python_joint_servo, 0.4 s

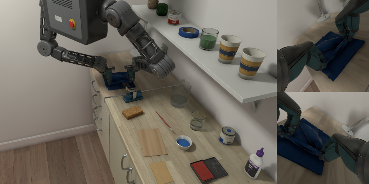R joints 13 50 -66 110 30 -35 10, 323 -114 28, -5 1 -100, 60 80 -2, 0, tips 15 37 125, 21 50 126, 4 52 125, -13 49 121. L joints -13 10 -68 102 -45 -89 105, 207 -27 28, 5 -12 -99, -84 -54 2, 6, tips 15 -38 124, 22 -51 126, 4 -65 125, -13 -53 122. Torso joints 583. Base. Camera -846 -1006 958, 67 47 -57, 60 -80 6
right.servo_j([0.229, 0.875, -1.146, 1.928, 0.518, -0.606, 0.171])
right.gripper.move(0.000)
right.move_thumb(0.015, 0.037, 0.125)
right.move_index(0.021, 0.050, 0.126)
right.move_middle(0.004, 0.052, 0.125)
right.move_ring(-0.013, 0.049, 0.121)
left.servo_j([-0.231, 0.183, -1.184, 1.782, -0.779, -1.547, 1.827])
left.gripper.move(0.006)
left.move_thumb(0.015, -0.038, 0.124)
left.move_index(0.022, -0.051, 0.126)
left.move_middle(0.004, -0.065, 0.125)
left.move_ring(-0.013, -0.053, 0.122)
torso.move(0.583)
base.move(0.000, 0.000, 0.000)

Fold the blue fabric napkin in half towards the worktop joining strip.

right.servo_j([0.224, 0.888, -1.145, 1.934, 0.520, -0.599, 0.170])
right.gripper.move(0.013)
right.move_thumb(0.014, 0.033, 0.124)
right.move_index(0.021, 0.062, 0.126)
right.move_middle(0.004, 0.060, 0.125)
right.move_ring(-0.013, 0.061, 0.121)
left.servo_j([-0.235, 0.176, -1.191, 1.777, -0.787, -1.550, 1.831])
left.gripper.move(0.005)
left.move_thumb(0.015, -0.035, 0.124)
left.move_index(0.021, -0.057, 0.127)
left.move_middle(0.004, -0.063, 0.126)
left.move_ring(-0.013, -0.060, 0.122)
